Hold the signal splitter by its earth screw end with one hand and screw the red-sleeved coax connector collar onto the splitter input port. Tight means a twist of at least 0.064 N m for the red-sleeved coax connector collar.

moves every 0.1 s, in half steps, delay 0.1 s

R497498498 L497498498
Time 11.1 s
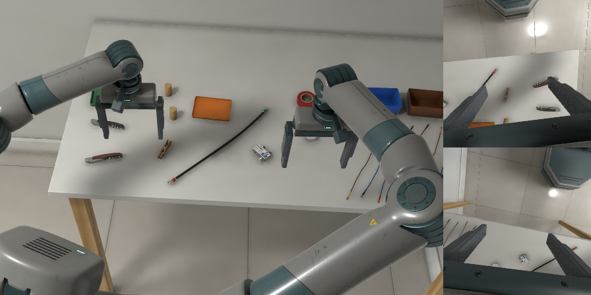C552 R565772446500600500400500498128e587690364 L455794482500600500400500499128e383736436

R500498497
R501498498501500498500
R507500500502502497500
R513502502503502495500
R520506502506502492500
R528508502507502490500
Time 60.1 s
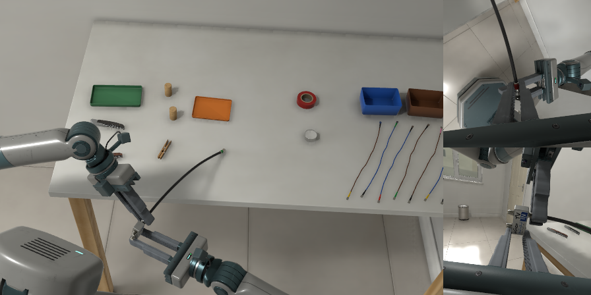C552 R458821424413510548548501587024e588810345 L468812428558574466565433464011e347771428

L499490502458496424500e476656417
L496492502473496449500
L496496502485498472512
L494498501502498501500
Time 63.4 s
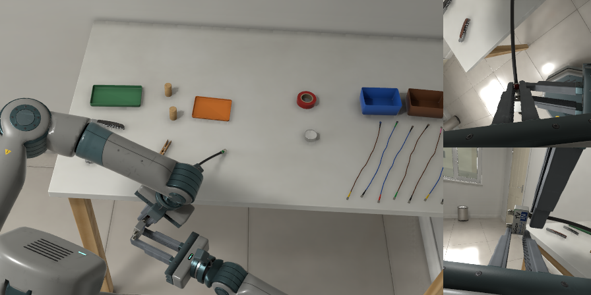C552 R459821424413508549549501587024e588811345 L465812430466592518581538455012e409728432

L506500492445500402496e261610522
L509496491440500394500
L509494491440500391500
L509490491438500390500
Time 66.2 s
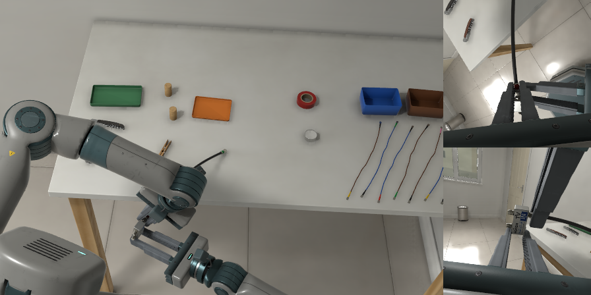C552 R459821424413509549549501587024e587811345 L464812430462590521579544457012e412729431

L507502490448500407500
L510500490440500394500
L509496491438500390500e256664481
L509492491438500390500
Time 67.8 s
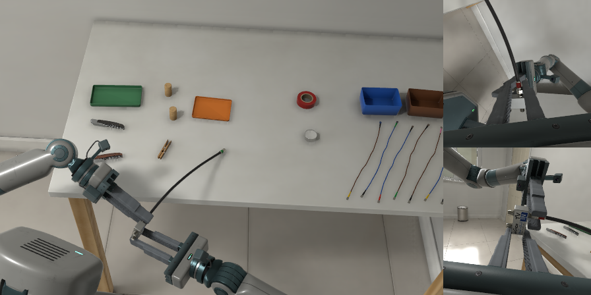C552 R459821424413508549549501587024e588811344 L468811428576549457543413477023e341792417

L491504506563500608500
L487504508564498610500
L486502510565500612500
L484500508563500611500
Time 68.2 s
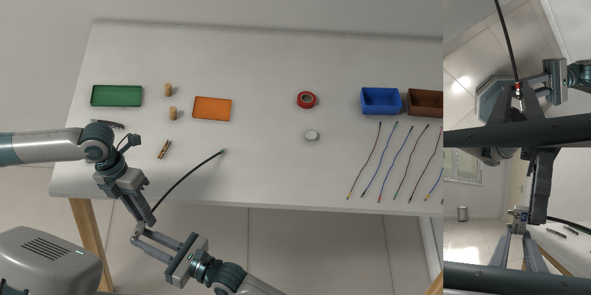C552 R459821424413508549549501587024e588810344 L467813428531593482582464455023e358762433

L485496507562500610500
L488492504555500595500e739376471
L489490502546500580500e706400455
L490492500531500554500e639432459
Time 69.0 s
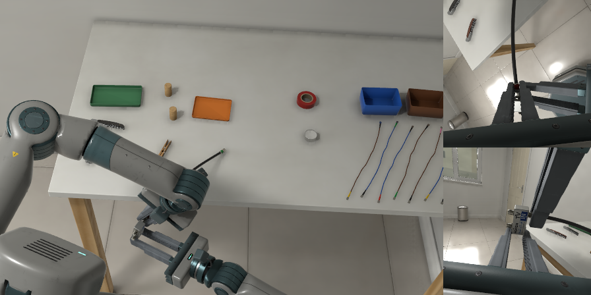C552 R459821424413508549549501587024e587811345 L464812430458588523577548458012e414728430

L506502492455500419500
L507500490445500402500
L509498491440500391500
L509494491438500390500e263678471
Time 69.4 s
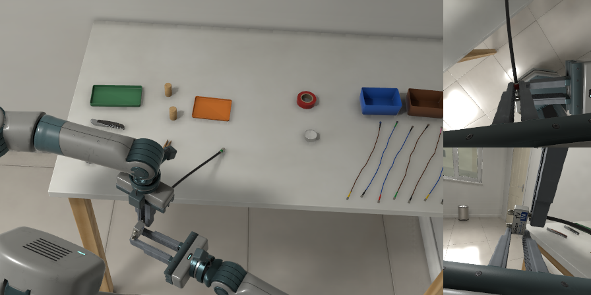C552 R458822424413509548549501587024e588811345 L466813429502600498588497452011e385737436

L509492491438500387500e296702441
L509490491440500391500e339708420
L506490495442498395500e381702408
L502488497448498404500e425688405
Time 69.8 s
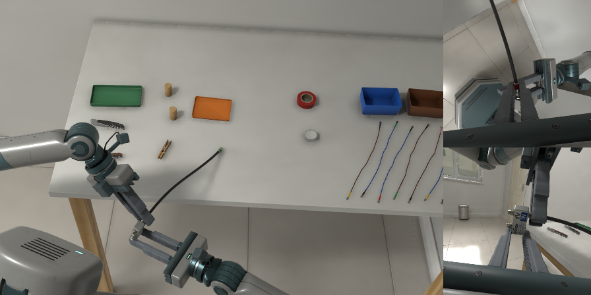C552 R458822424413510548548501587024e588810345 L468812428564567463559426468011e345776425

L500490500456496420500
L497492500468496438500
L496496502482498463500
L494498501
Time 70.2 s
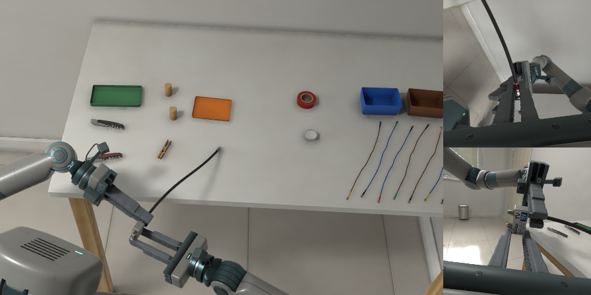C552 R458822424413510548548501587024e588811345 L469810427583531454527405486011e341796415

hold
hold
hold
hold
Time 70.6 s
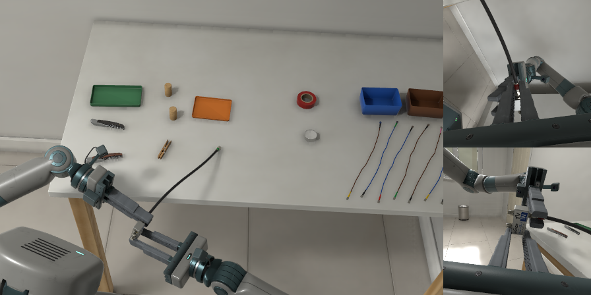C552 R458822424413509548548501587024e588811345 L469810427584526453523403488011e341801412

hold
hold
hold
L493502503510500517512
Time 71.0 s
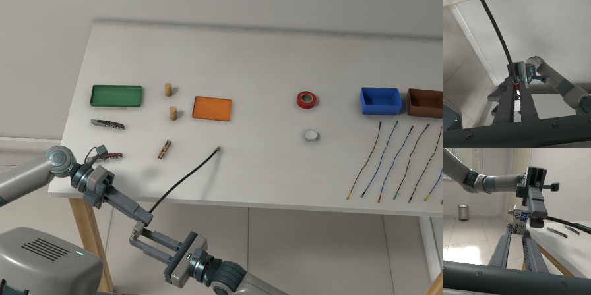C552 R458822424413509548548501587024e588811345 L469810427584526453523403488011e341801412

L492504501521500537500
L493504500535500564500e515390565
L494506498546500584500e547360582
L494506501555500598500
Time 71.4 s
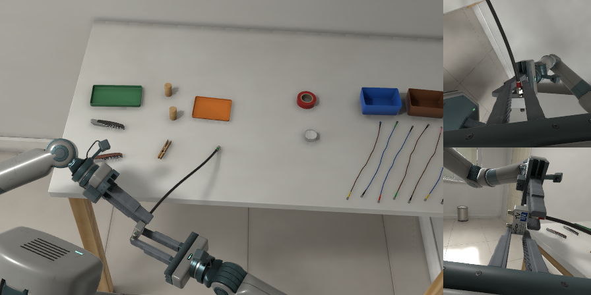C552 R459821424413508549549501587024e588811344 L468811427576550457544413476023e340792417

L491504506561500607500
L489504509563500611500
L487500508565500612500
L484500508563500611500e737322529
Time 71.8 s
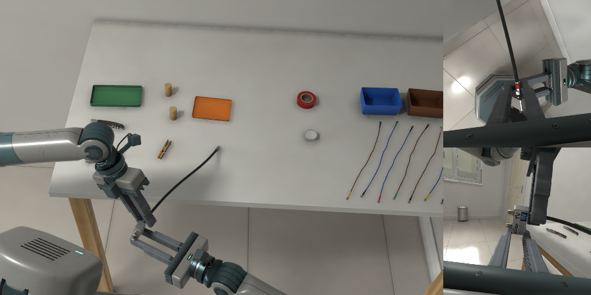C552 R459821424413508549549501587024e588811344 L467813428523596486584473453023e366754435

L485496507563500608500
L487494505557500597500
L489492502546500580500e706408455
L491492499531500554500e643432457
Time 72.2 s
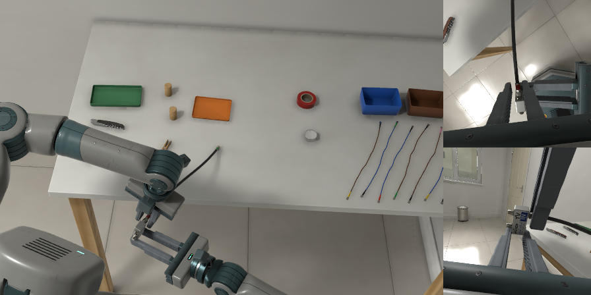C552 R459821424413508549549501587024e588810344 L465813430472595515583532454023e397736435

L494494498515500528486
L495498497498500496500
L498500496484500471500
L501502496469500444496
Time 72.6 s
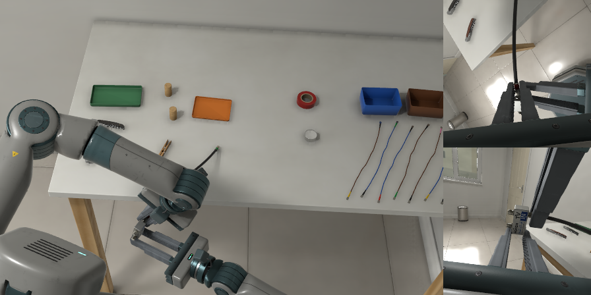C552 R459821424413508549549501587024e587811345 L465812430459588523577547458012e414727430

L505502493455500422500
L509502491447500406496
L509498491442500395500
L510496490440500391500e265672475
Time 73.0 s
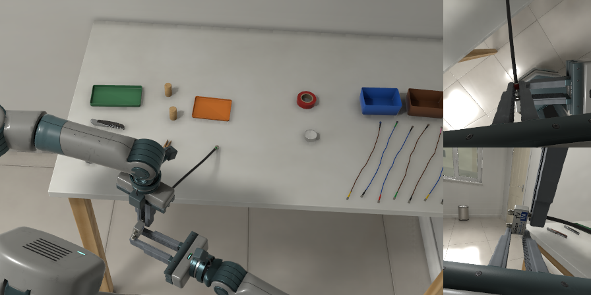C552 R458822424413509548549501587024e588811345 L466813429501600499588499452011e386736436

L510492490438500387500
L509490491440500391500e329704423
L505490493442498395500e376704409
L502488497448498404500e421694404
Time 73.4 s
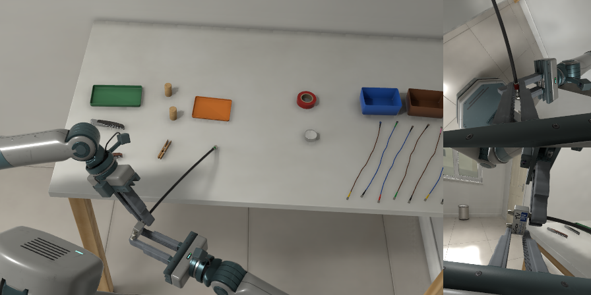C552 R458821424413510548548501587024e588810345 L468812428558574466565433464011e350766430

L500490500456498417500e460672411
L497492500466498434500e486638426
L496496502479498461500e498584452
L494498501493498485512
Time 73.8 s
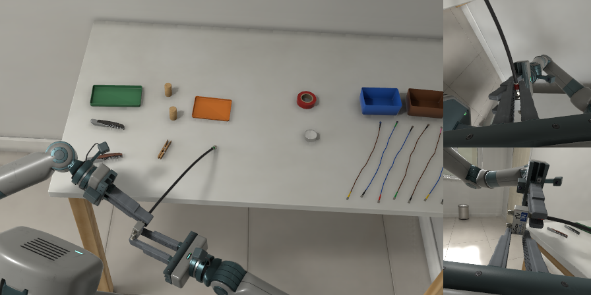C552 R458822424413510548548501587024e588810345 L469810427583531453527405485011e340795415

L493500503508498516500
L493504500523500541500
L496506499539500567500e524392566
L496506499549502586500
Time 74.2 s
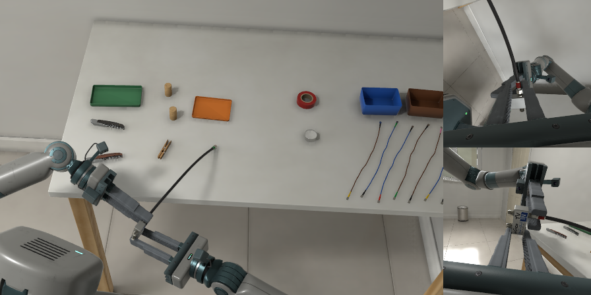C552 R459821424413508549549501587024e588810345 L468811428580541456536409481023e340794415

L493506503557500599500
L490504507561500607500
L487504508563498611500
L487502508565500612500
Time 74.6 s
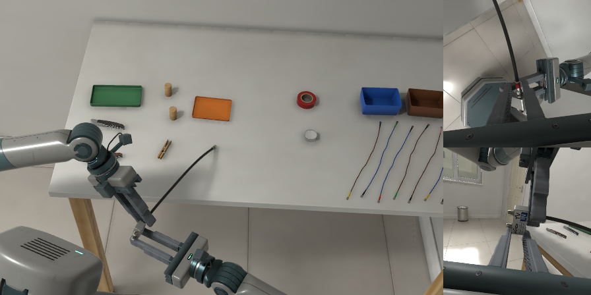C552 R459821424413508549549501587024e588811344 L467813428543587475576451458023e352768430

L485498507563500611500
L485494507561500607500
L487492505553500594500e734394467
L489492502544500576500e694412454
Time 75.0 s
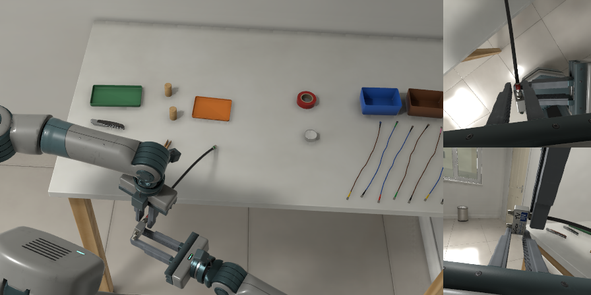C552 R459821424413508549549501587024e588811344 L465813430482598509586520453023e389739436

L491494499527500549500e632438459
L494496498514500522486
L495498497496500492500
L498500496482500467500
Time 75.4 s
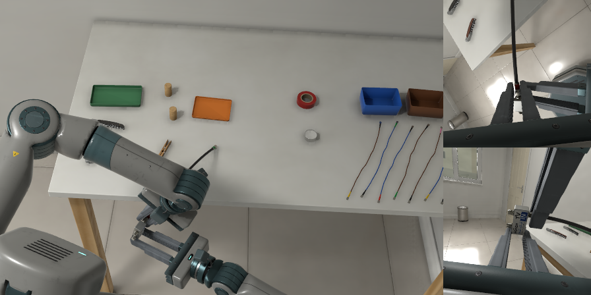C552 R459821424413508549549501587024e588811345 L464812430456587524576550458012e414727430

L502502494465500438496
L506502492453500418500
L506500492453500415496
L505496493459500427500
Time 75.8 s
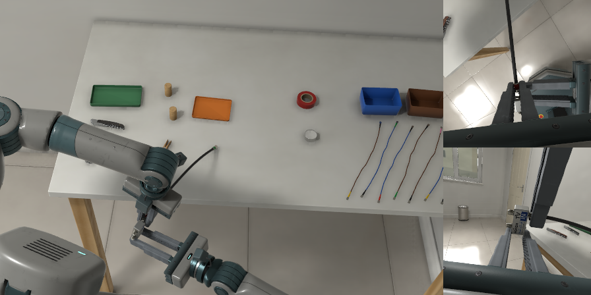C552 R459821424413509548549501587024e587811345 L465813429489599506587513452012e394731435

L503496495473500451500
hold
hold
hold
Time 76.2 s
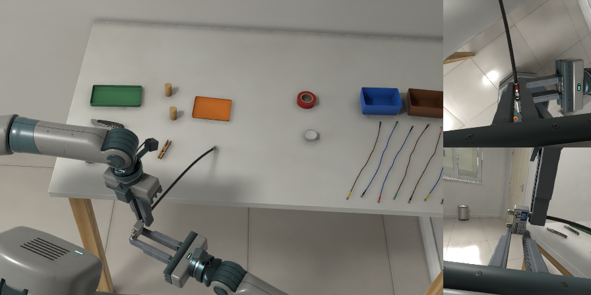C552 R458821424413509548549501587024e588811345 L466813429515598491586482453012e371744436

L497496498500500497500
L496496499
hold
hold
